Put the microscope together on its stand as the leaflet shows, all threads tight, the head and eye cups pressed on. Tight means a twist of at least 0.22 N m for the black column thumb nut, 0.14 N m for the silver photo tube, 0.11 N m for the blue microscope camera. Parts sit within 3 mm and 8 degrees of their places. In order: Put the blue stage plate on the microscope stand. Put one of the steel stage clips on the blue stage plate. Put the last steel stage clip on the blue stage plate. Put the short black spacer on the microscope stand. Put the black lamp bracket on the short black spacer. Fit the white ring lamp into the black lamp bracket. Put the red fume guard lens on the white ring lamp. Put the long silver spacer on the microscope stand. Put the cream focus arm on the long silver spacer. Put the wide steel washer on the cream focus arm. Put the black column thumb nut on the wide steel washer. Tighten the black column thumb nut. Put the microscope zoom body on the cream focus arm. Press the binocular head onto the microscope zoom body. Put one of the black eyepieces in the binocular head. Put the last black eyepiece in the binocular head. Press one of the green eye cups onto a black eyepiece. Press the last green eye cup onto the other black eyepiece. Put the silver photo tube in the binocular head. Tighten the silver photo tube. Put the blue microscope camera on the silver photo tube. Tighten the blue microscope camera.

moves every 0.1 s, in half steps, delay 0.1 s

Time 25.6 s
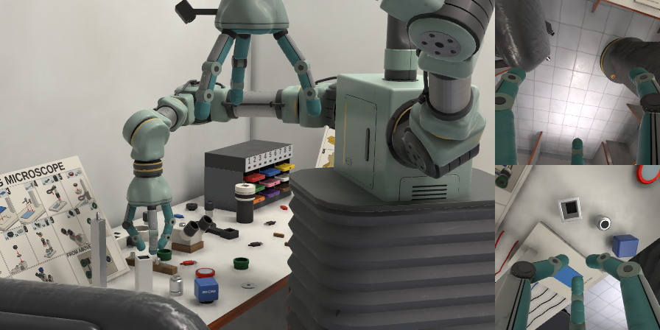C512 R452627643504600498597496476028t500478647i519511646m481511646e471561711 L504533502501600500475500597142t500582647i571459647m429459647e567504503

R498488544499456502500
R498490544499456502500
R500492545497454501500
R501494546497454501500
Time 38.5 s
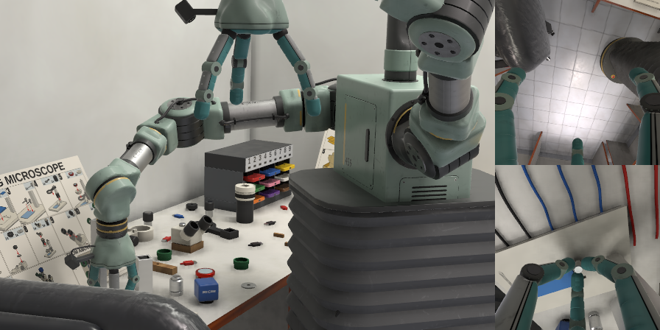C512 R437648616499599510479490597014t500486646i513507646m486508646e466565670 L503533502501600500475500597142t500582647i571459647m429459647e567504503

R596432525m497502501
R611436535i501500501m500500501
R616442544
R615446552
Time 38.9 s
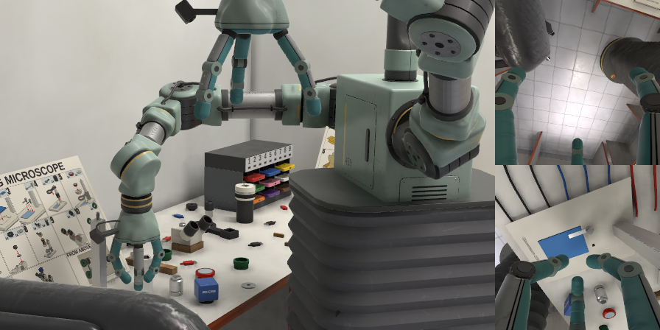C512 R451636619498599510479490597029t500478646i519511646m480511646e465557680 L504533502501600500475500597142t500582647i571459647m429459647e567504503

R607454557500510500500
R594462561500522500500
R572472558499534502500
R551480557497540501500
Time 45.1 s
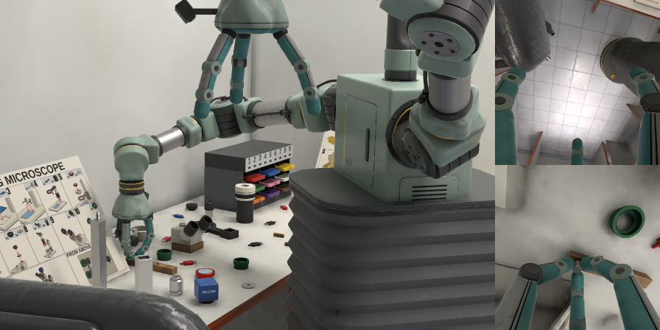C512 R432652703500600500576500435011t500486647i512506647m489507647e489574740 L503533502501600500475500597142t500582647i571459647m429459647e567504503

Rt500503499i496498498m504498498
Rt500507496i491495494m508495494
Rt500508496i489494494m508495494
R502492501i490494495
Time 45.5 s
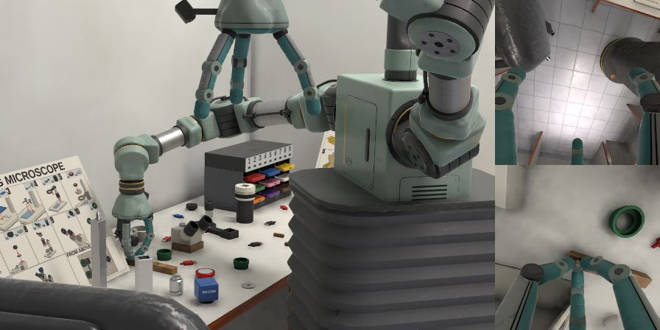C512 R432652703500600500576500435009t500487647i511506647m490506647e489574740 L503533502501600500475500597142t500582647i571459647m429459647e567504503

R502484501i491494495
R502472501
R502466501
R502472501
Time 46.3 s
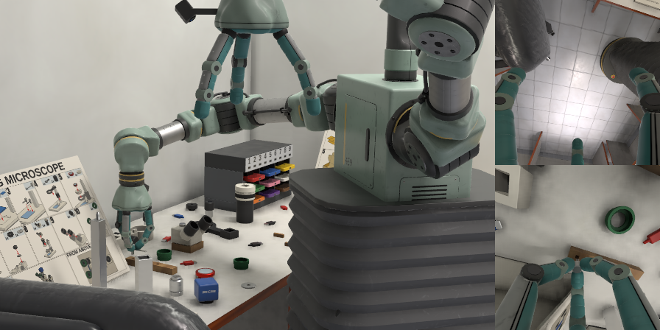C512 R432646703500600500576500435008t500487646i510506646m490506646e490571741 L503533502501600500475500597142t500582647i571459647m429459647e567504503

R520454482499500504500
R541440460498500506500
R561442438497498507500
R574450415497498507500
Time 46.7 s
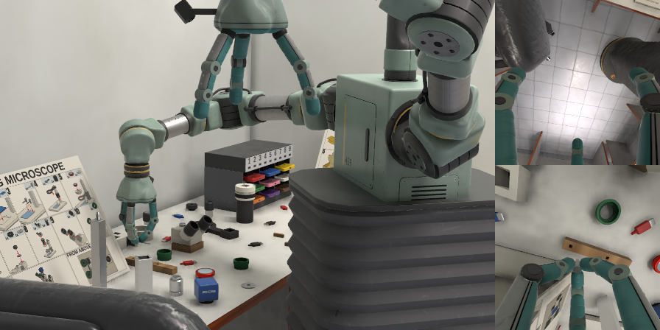C512 R437639699498600499576501435008t500487646i510506646m490506646e491569743 L503533502501600500475500597142t500582647i571459647m429459647e567504503

R577460403497498507500e493488495
R576470394495500507500
R571474390495500507500t500508496i491493494m509495494
R563478383494500509500t500507497i492493496m508496496
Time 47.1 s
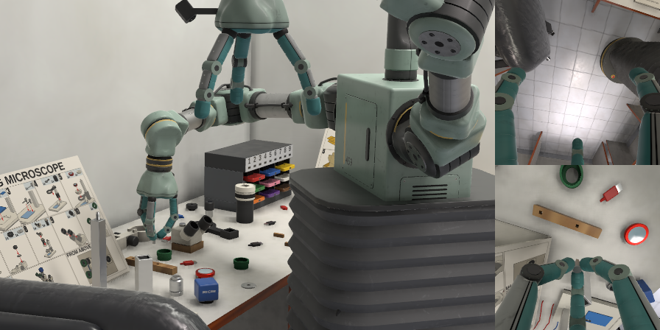C512 R450633681493600497576504435008t500487646i510506646m490506646e491567743 L504533502501600500475500597142t500582647i571459647m429459647e567504503

R556484380497500507500
R542492377497500507500i492494495
R526498375497500507500m507495496
R502506376494498509500
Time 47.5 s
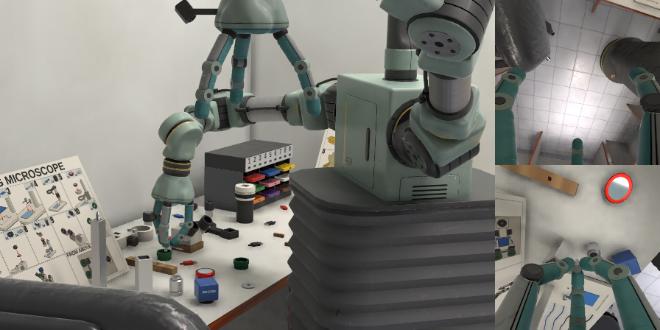C512 R459630660488599496576507435008t500487647i511505647m491506646e483569733 L503533502501600500475500597142t500582647i571459647m429459647e567504503

R481514379494498509500
R458522389494498509500
R443526400496500509500
R436528423497500507500t500508496i491493495m509495495
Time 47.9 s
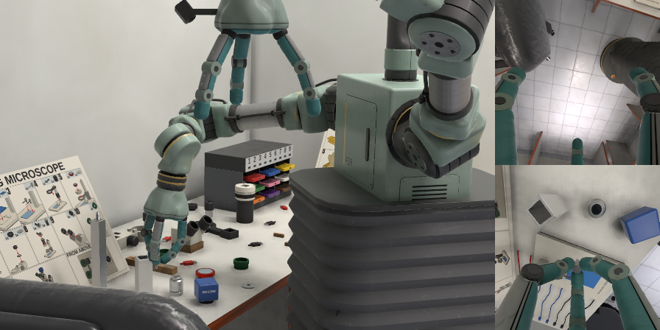C512 R454634638483598493576509436008t500487647i511505646m490506646e473573714 L503533502501600500475500597142t500582647i571459647m429459647e567504503

R439530442497500507500t500509495i489493494m510494494
R453534462t500510495i488492493m511493493
R469532475498500506500
R485522490
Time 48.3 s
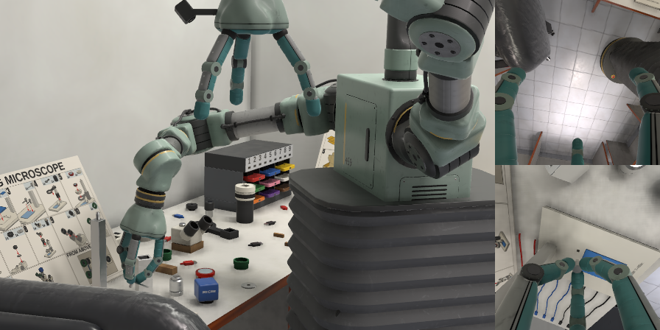C512 R444640627479597492576511435008t500487646i511505646m491506646e470577702 L503533502501600500475500597142t500582647i571459647m429459647e567504503

R494508498t500507497i492494495m507495496
hold
hold
hold
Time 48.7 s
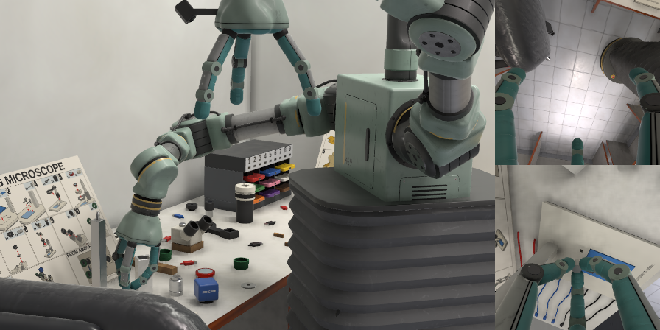C512 R442642626478597491575511435008t500487646i511505646m491505646e470579700 L504533502501600500475500597142t500582647i571459647m429459647e567504503

hold
R501498503
R500498504
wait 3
R502514501
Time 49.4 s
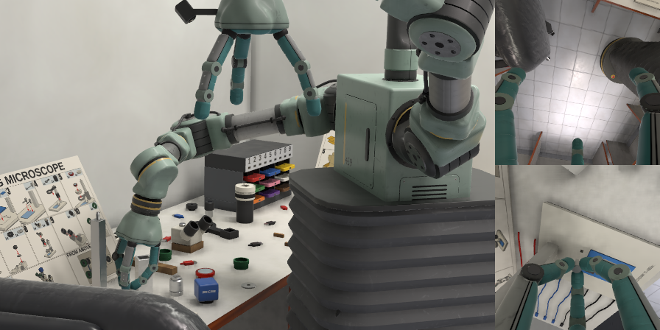C512 R442642626478597491575511435008t500487646i511505646m491505646e470579700 L504533502501600500475500597142t500582647i571459647m429459647e567504503

R503530499502500501500
R503536497
R503528499
R502516501
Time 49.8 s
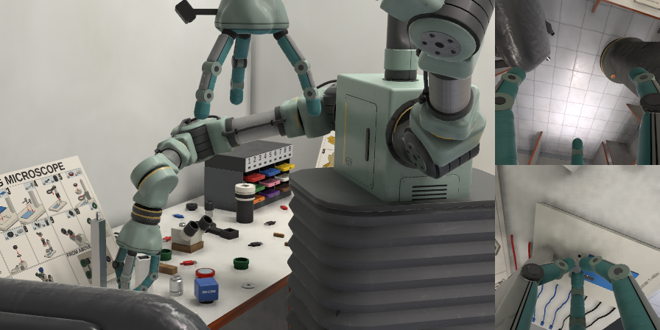C512 R442647626478597492575512436008t500487646i511505646m491505646e471582699 L504533502501600500475500597142t500582647i571459647m429459647e567504503

R503510503499500502500
R504502501m506495496
R507498503
R507496503501500498500
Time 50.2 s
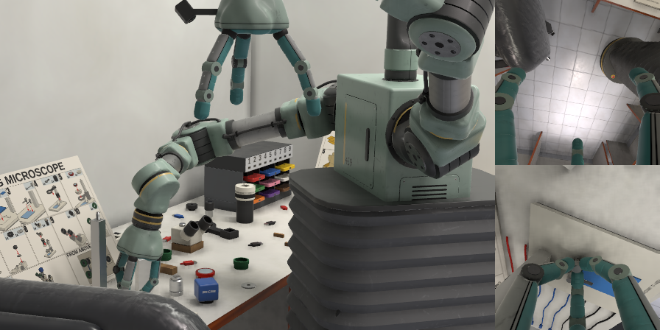C512 R443649626477597492575513436008t500487647i511505646m490505646e471584699 L504533502501600500475500597142t500582647i571459647m429459647e567504503

R505496504502500494500
R501498503503500488500
R496500499504500484500
R494502498505500483500
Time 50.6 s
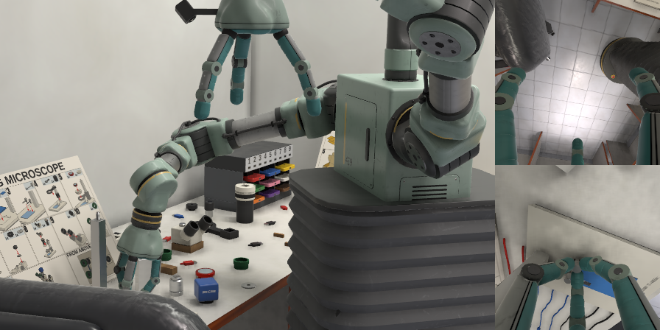C512 R443649626482598493576510436008t500487646i511505646m490505646e471583698 L504533502501600500475500597142t500582647i571459647m429459647e567504503

R493504497504500484500
R496504500503500488500t501509496i491494495m508495496
R497504501t501510495i490493495m509494495
Rt501511494i489493494m510493494
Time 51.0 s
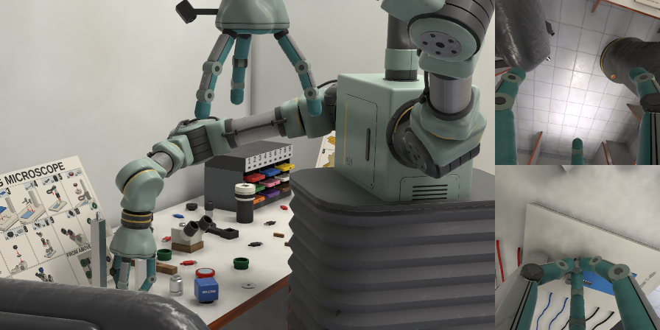C512 R442649625490599496577505436008t500487646i510505646m490505646e470582695 L504533502501600500475500597142t500582647i571459647m429459647e567504503

Rt501511495
Rt501510495i489492494
R501502503499500502500t501510495
R501492503498500506500
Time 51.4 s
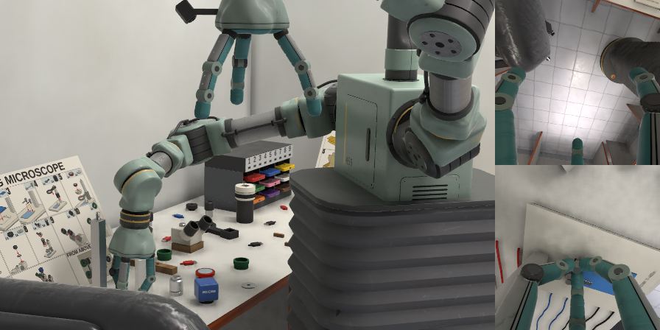C512 R442649625491600496576504436008t500488646i510505646m490505646e470582694 L504533502501600500475500597142t500582647i571459647m429459647e567504503

R503480503496500509500
R504476506492500520500e502492527
R506478507487500527500e507498537
R506488507489498523500
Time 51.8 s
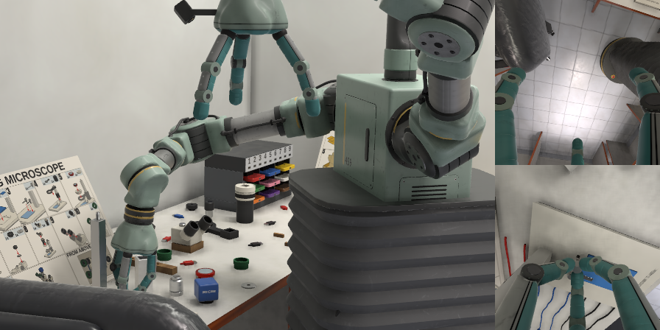C512 R442647626483598493576509436008t500487646i510505646m490505646e470581697 L503533502501600500475500597142t500582647i571459647m429459647e567504503

Rt501507497i492494496m506495497
hold
Rt501508496i492494495
R502498501m507495496
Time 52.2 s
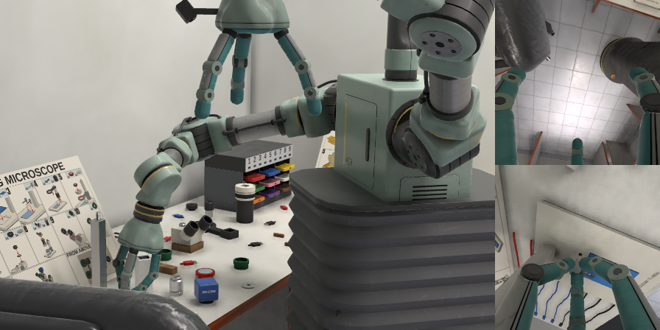C512 R442646626475596489576512436008t500487646i510505647m490505647e471581701 L504533502501600500475500597142t500582647i571459647m429459647e567504503

hold
hold
hold
R503496503
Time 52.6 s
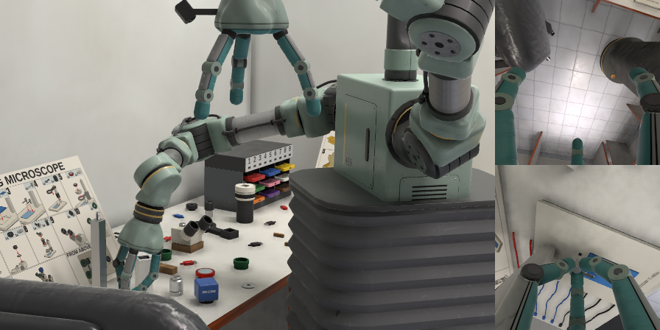C512 R442646626476596489576512436008t500487646i510505646m490505647e471581701 L504533502501600500475500597142t500582647i571459647m429459647e567504503

hold
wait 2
R500504500500502500500
R499512502
R499516502
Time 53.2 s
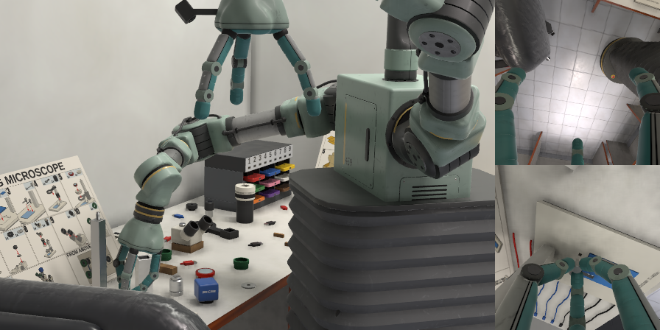C512 R442646626476596489575512435008t500487646i510505646m490505647e471581701 L504533502501600500475500597142t500582647i571459647m429459647e567504503

R500516504
R501510503
R503506503
R506502502
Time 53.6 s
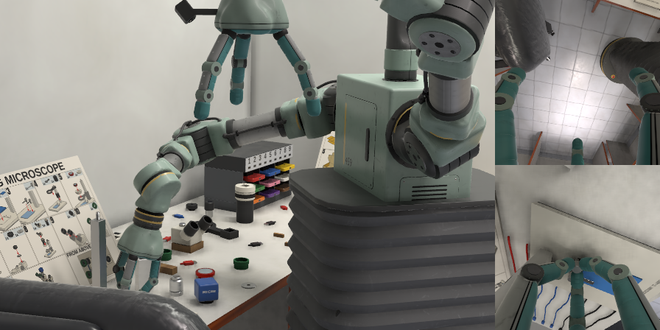C512 R442649626476596489575512435008t500487646i510505646m490505647e472583701 L503533502501600500475500597142t500582647i571459647m429459647e567504503

R507500503
R509498506501500498500
R507498505502500494500
R503498503503500488500
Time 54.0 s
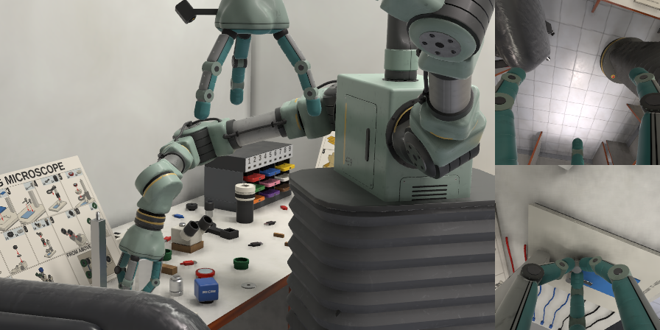C512 R443649626476597490575512435008t500487646i510505646m490505647e472584701 L504533502501600500475500597142t500582647i571459647m429459647e567504503

R497498501504500484500
R496500500505500483500
R494502500505500483500
hold
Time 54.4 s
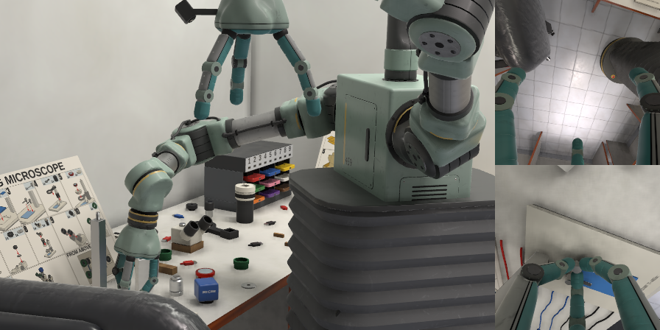C512 R443650626485599492576506435008t500487646i510505646m490505647e471583699 L504533502501600500475500597142t500582647i571459647m429459647e567504503

hold
hold
R501500503
R501502503
R501504503
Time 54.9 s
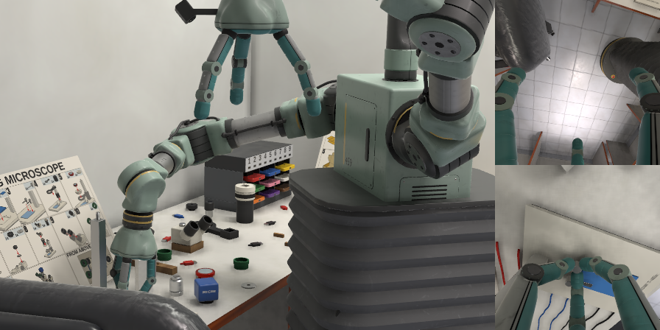C512 R442650626489599493576504435008t500487646i510505646m490505647e470582697 L504533502501600500475500597142t500582647i571459647m429459647e567504503

R501504503t500506497i495495497m506497497
Rt500502499i498498499m502499499
Rt500499500i501500500m499500500
Rt500498500i502501500m498501500
